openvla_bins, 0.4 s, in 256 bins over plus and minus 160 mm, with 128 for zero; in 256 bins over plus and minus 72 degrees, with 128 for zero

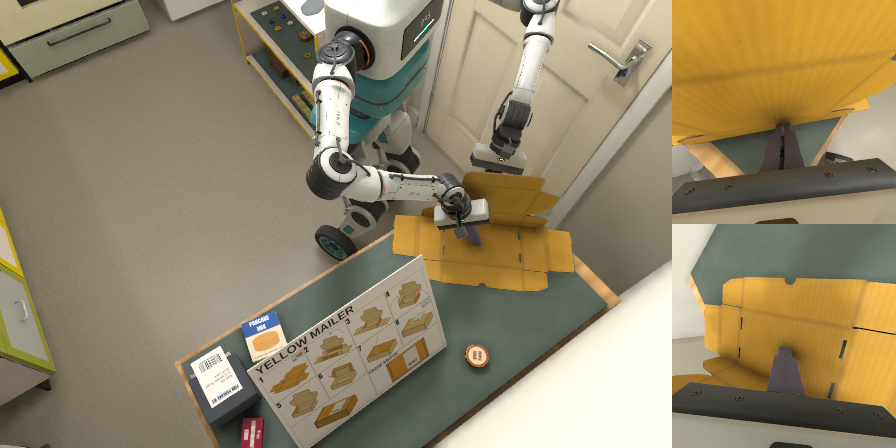R 382 45 1261, 48 49 73, -87 14 47, 0. L 392 -49 1263, -17 83 54, -98 -22 2, 3. Base. Camera 1961, -3 -49 -87

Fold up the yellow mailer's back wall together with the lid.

128 128 128 128 128 128 0 124 161 127 130 128 128 13 128 128 128
